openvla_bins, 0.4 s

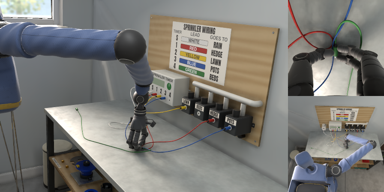R -30 260 1640, -6 96 27, -49 21 -85, 7, tips 0 -17 159, 15 13 160, -15 13 160. Base. Camera 1583, 6 -96 -27

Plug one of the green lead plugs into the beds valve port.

128 128 128 128 128 128 0 128 129 127 128 127 128 128 127 128 128 128 128
